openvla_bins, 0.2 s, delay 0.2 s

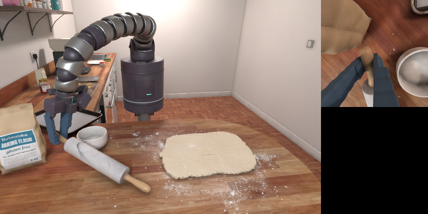R -400 133 820, -22 92 31, 41 -20 89, 21. Camera 530, 1 -92 -40

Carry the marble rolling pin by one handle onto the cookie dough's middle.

141 99 107 128 113 147 0
